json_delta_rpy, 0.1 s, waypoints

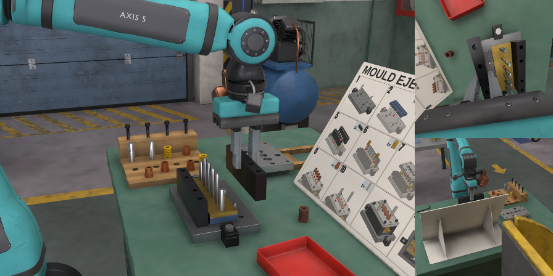R 444 -28 114, 0 0 -100, -100 -2 0, 20. Camera 171 -744 431, 26 91 -34, 96 -27 -1

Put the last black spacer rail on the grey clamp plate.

{"arm": {"position": {"x": -18.6, "y": 25.1, "z": -5.2}, "rotation": {"roll": 0.1, "pitch": -0.1, "yaw": 0.1}, "grip": 0.00}}
